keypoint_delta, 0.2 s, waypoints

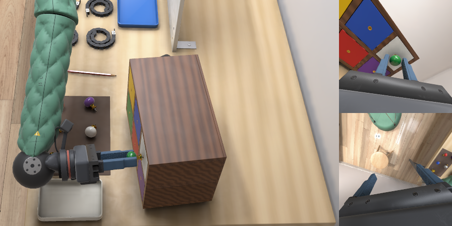R -582 822 759, 0 100 0, 79 0 61, 110. L 22 1057 663, 98 0 18, 14 -61 -78, 36. Camera 1222, 8 80 60, 99 -10 0

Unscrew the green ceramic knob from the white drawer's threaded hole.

R500500500500500500500499499 L500500500501527489497474511
